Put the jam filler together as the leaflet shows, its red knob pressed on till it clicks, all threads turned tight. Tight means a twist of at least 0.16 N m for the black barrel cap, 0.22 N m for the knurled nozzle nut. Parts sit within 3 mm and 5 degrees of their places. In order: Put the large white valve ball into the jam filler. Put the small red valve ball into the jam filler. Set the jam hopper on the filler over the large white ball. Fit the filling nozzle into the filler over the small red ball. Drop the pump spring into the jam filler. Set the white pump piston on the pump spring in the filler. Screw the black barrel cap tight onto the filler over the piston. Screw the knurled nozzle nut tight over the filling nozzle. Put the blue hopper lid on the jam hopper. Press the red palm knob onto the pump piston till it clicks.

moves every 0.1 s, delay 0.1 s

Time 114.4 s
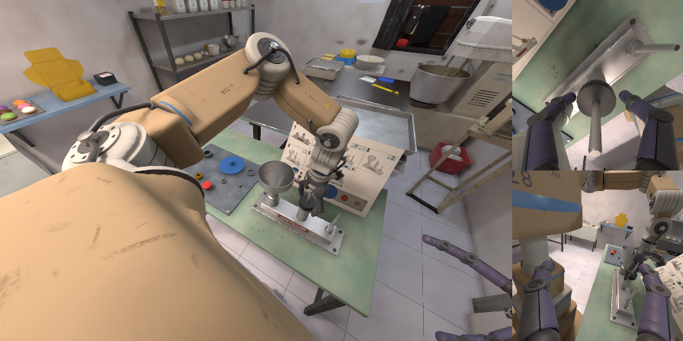C547 R579587262408514537535484592126t500426646i500574647e616555184 L546630330500600500551500414066t500541646i500459646e502530343 E554547

L499498500501445500500
L499499499500445500500
L499499499500444500500e500507501
L498499500500445500500
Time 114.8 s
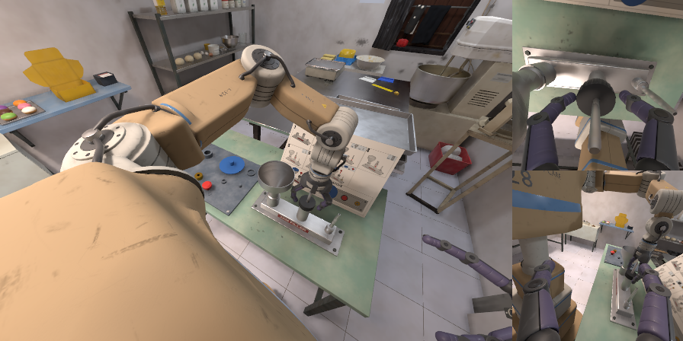C547 R579587262408514537535484592126t500426646i500574647e616555184 L546630329500600500598500480066t500541646i500459646e501534344 E554547

L499499499500445500500
L498499499500444500500
Re500499504 L499499499500444500500e502503499
L499499499500445500500
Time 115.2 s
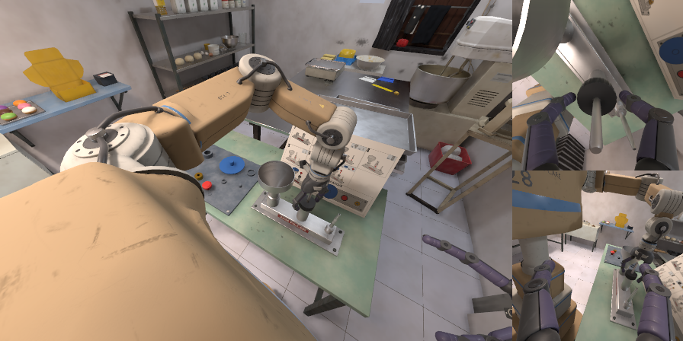C547 R579587262408514537535484592126t500426646i500574647e616555184 L546630329500600499580500560066t500541646i500459646e500537345 E554547

Re500499504 L499498499500445500500e503498498
L499499500500445501500
Re500499504 L499498500500446500500e503500498
L498499499500452500500
